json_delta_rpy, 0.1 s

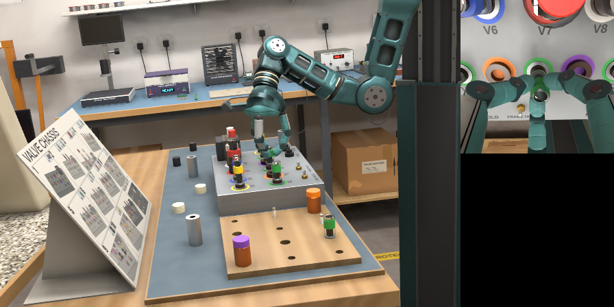R 361 -218 107, 1 0 -100, -95 -31 -1, 14, tips 0 -12 152, 15 8 151, -15 8 151. Base. Camera 1274 640 452, -65 -71 -26, -71 69 -10

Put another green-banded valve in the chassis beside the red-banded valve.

{"arm": {"position": {"x": 0.0, "y": -0.2, "z": -2.7}, "grip": 0.00}}
